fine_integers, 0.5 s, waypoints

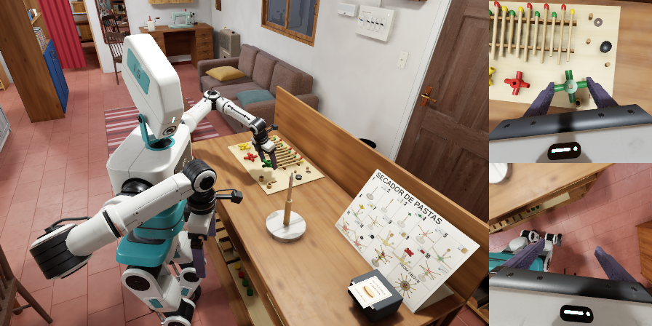R 294 -327 290, 0 0 -100, 0 -100 0, 128. L 448 428 87, 24 25 -94, 71 -71 0, 80. Base. Camera 449 -853 949, -8 82 -56, 99 11 1
29447,-32668,29044,-31416,-11,5,12800,44767,42841,8693,-27395,-11353,-4825,8033,0,0,0

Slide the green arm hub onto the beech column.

29454,-32685,29033,-31409,-11,5,12800,48546,27882,20006,-28085,-9970,-5001,7034,0,-4,-2
